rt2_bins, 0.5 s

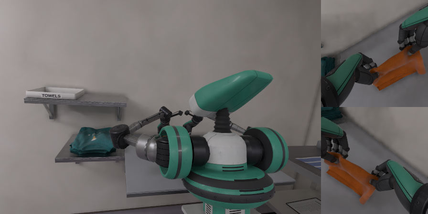R 595 -62 929, -16 18 -97, 98 18 -12, 2, tips 18 41 124, 24 58 126, 3 57 125, -12 49 120, -28 53 109. L 577 73 930, -10 -21 -97, -99 -2 10, 2, tips 17 -42 123, 23 -60 125, 3 -59 125, -12 -53 120, -27 -55 109. Base. Camera -509 410 1354, 95 -24 -19, -22 -97 9

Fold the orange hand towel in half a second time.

0 127 128 140 129 121 128 255 128 128 128 128 128 128 128 128 128 128 128 128 128 128 128 127 128 140 129 122 130 255 128 128 128 128 128 128 128 128 128 128 128 128 128 128 128 128 128 128
